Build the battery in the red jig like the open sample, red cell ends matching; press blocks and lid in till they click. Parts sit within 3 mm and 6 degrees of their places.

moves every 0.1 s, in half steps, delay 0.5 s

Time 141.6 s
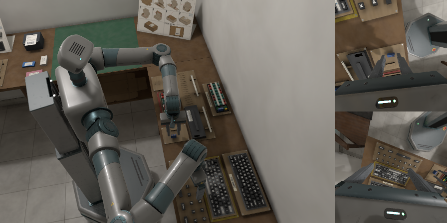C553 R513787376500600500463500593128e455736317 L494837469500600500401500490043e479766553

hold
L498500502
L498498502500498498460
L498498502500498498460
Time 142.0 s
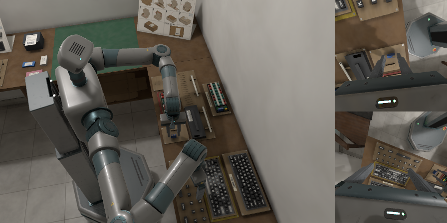C553 R513787376500600500463500593128e455736317 L495840469500600500401500490043e479768553

L498498502500500500471
L498498502500500500500
hold
hold
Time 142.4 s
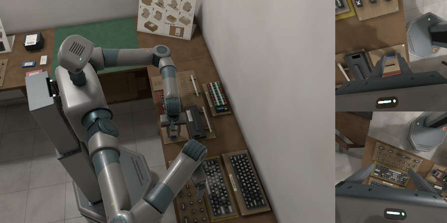C553 R513787376500600500463500593128e455736317 L495841469500600500401500490043e479769553

hold
hold
L496476504
L494456512
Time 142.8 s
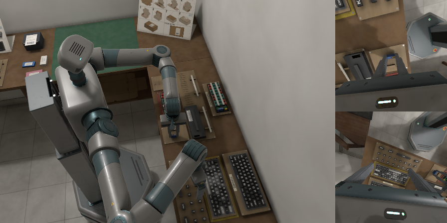C553 R513787376500600500463500593128e455736317 L495841469500600500401500489029e479769553

L490450542500498500500
L485462574500496500500
L481478600500494500500
L477490614500492500500
L477500614500492502500
L479506604500492502500
L485520576
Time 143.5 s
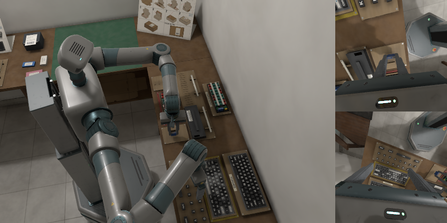C553 R513787376500600500463500593128e455736317 L494836471500600500401500489029e479766555

L489530548
L492528522
hold
hold
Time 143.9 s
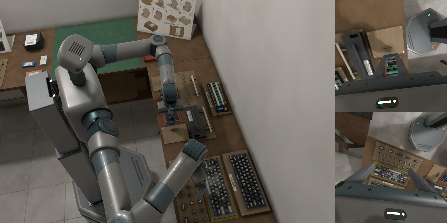C553 R513787377500600500463500593128e455736317 L491834488501600500401501485029e473764571

L498500502
hold
hold
L498504502
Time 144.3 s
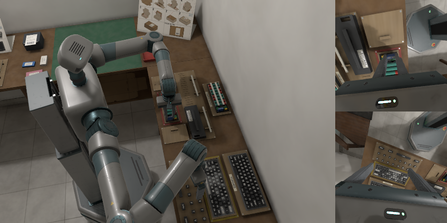C553 R513787376500600500463500593128e454736317 L490838498500600500401500483029e469767580

L498508502
L498512500
L498512500
hold
L498506500
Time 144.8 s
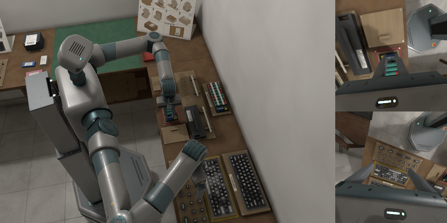C553 R513787376500600500463500593128e454736317 L490838498500600500401500483029e468767581

hold
hold
L498508502
L498514502
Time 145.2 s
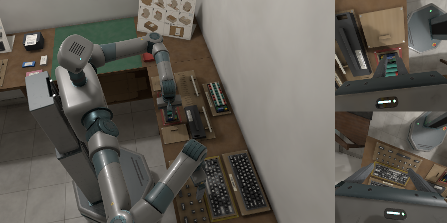C553 R513787376500600500463500593128e454736317 L490840498500600500401500483029e468768580

L498516502
L498514502
L496506500
L496498500
L496496500
hold
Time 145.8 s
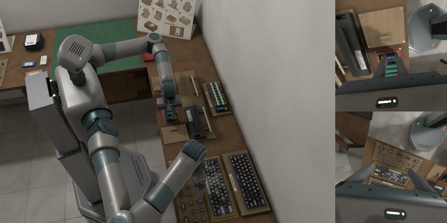C553 R513787376500600500463500593128e454736317 L490841498500600500401500483029e468769580

hold
hold
hold
hold
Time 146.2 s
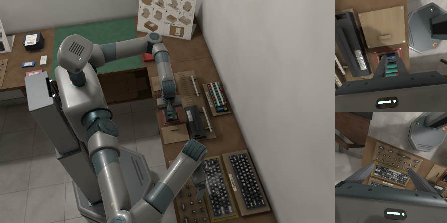C553 R513787376500600500463500593128e455736317 L490841498500600500401500483029e468769580

L498496502500498500510
L498496502500498500508
hold
hold
hold
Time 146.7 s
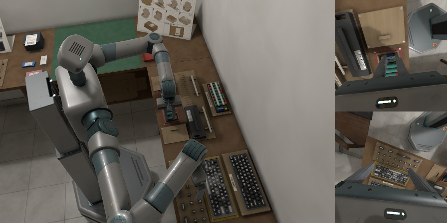C553 R513787376500600500463500593128e454736317 L490841498500600500401500483029e468769580

L498500500
hold
hold
hold
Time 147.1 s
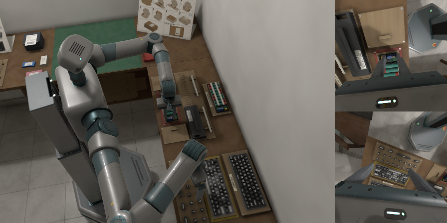C553 R513787376500600500463500593128e454736317 L490841498500600500402500482037e468769580

L510474502
L528454502500502498495
L564454499
L598472499500502500495
L624488497500500500500
L638496498500500500496
L640498498
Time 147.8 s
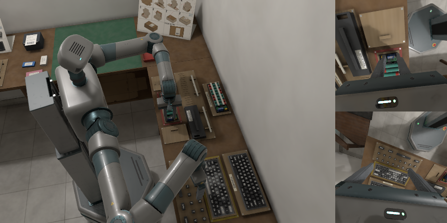C553 R513787376500600500463500593128e454736317 L491839498500600500402500482037e468768580

L642498498500500498496
L642498498
L636500498
L614508501
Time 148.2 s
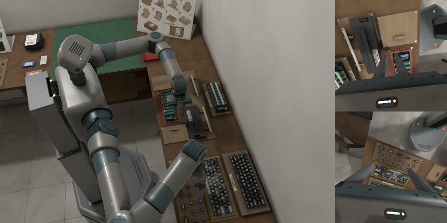C553 R513787376500600500463500593128e454736317 L506835498499600500401499483024e471764576

L584518501
L550520501
L522518502
hold
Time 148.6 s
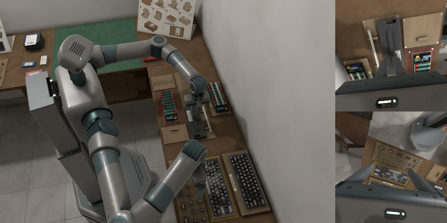C553 R513787376500600500463500593128e454736317 L529835497499600500401499483020e476763565

hold
hold
hold
L498508500
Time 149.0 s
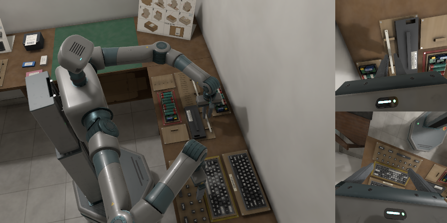C553 R513787376500600500463500593128e454736317 L543838497499600500401499483020e479763554

L498516500
L498520500
L498516502
L498510502
hold
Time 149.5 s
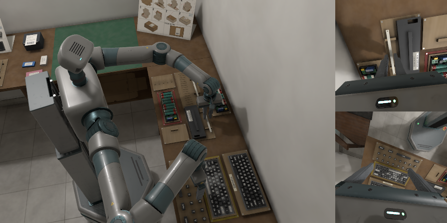C553 R513787376500600500463500593128e454736317 L543839497500600500401500483020e479764554

hold
hold
L496500500500500498480
hold
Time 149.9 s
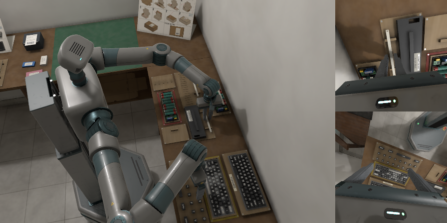C553 R513787376500600500463500593128e454736317 L543842497500600500401500483020e479766553

hold
hold
hold
hold
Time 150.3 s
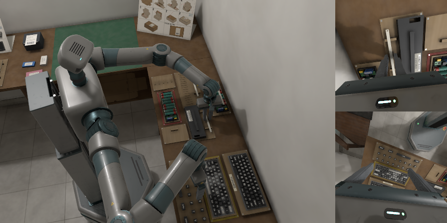C553 R513787376500600500463500593128e454736317 L543842497500600500401500483020e479766553

L492472504
L482450510
L452446529
L421462549
L395482565
L383490571
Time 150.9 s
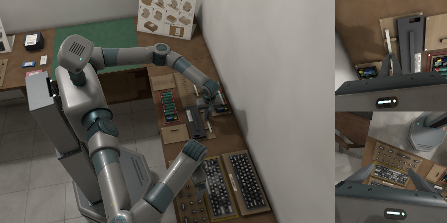C553 R513787376500600500463500593128e454736317 L543842497501600500401501483009e479766553

L377496573
L375498573500500504500
L375500573
L377500571
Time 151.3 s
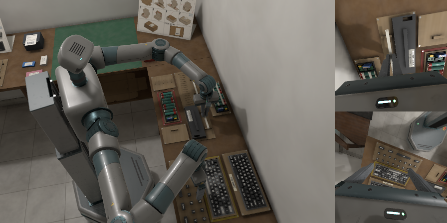C553 R513787376500600500463500593128e454736317 L537836500501600500401501483009e477763562

L377500571
L383502569
L403514557
L430524541
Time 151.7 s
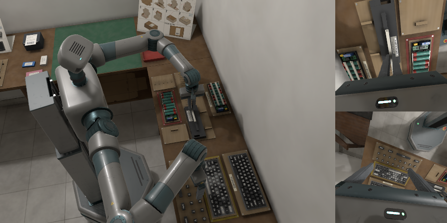C553 R513787376500600500463500593128e454735317 L519835512502600500401502483009e469763581

L458524522
hold
hold
L496500502
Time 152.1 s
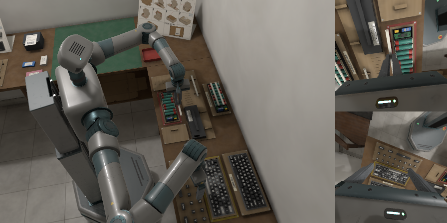C553 R513787376500600500463500593128e454735317 L500835523501600500401501483009e458763597

hold
hold
L498502502
L498506502
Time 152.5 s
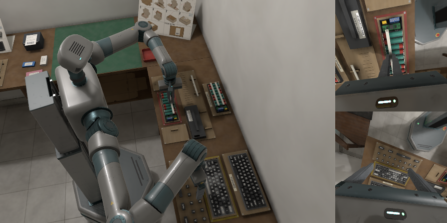C553 R513787376500600500463500593128e454735317 L491838528500600500401500483009e452765603

L498508502
L498508502
hold
L498504500
hold
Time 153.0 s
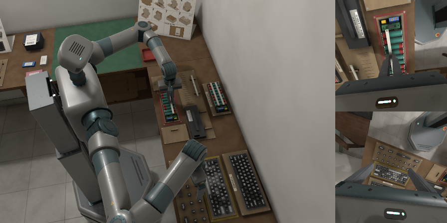C553 R513787376500600500463500593128e454735317 L491839528500600500401500483009e452765603

hold
hold
hold
L496498502500498500510
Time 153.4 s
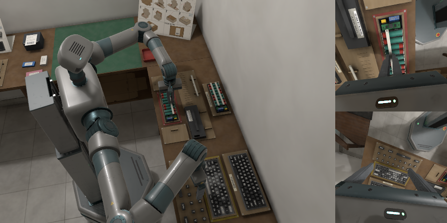C553 R513787376500600500463500593128e454735317 L491840529500600500401500483009e451766603

L496498502500498500508
hold
hold
hold
hold
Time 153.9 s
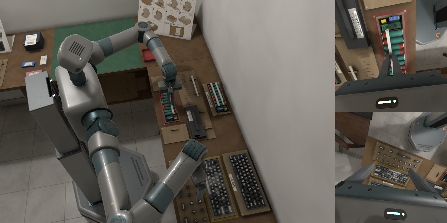C553 R513787376500600500463500593128e454735317 L491840528500600500401500483011e451767603

L508476508
L520458520
L547458543
L571472567e492472512
L589488585
L597496593
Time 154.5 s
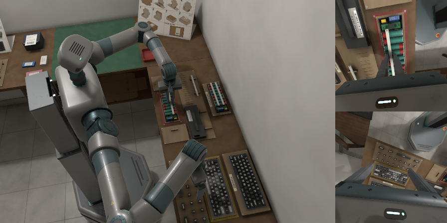C553 R513787376500600500463500593128e454735317 L491840529500600500402500482017e451767603

L599498595
L599498595500502498503
L599498593
L595500589
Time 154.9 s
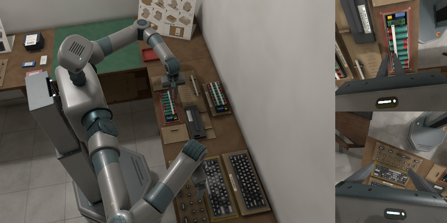C553 R513787376500600500463500593128e454735317 L497835534500600500402500482017e451763605

L579510575
L559518555
L532522534
L516516518
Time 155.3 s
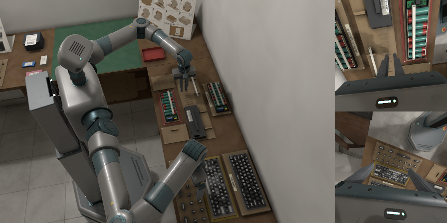C553 R513787376500600500463500593128e454735317 L513835549499600500402499482018e450761605

L504510506
hold
L498500500
hold
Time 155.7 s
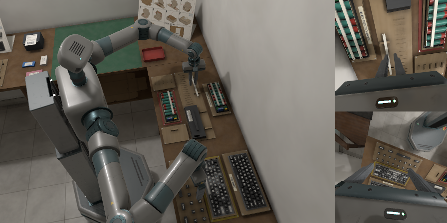C553 R513787376500600500463500593128e454735317 L527836561499600499401499483020e453761603

hold
L498506500
L498514500
L498520500
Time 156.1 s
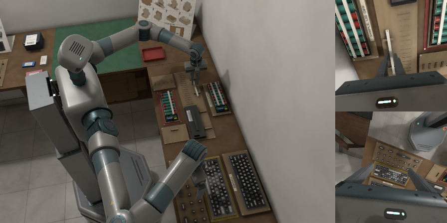C553 R513787376500600500463500593128e454735317 L529839563500600500401500483020e453763602

L498518500
L498512500
hold
L498502502
L498500502500500498480
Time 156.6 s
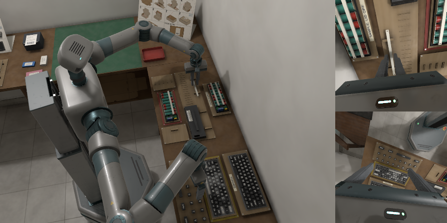C553 R513787376500600500463500593128e454735317 L529840563500600500401500483020e454763602

hold
hold
hold
hold
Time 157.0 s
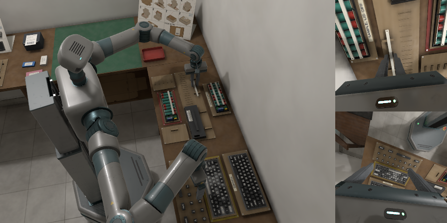C553 R513787376500600500463500593128e454735317 L529842563500600500401500483020e454765601

hold
hold
hold
hold
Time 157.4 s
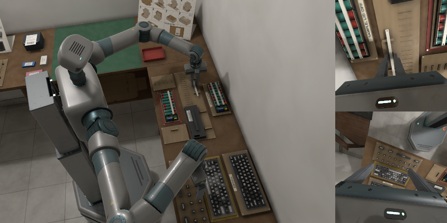C553 R513787376500600500463500593128e454735317 L529842563501600500401501483020e453765602

hold
L492472498
L484450490
L458448470
L429464447500500502500
L407482431
L397492421e482496518
L391496419
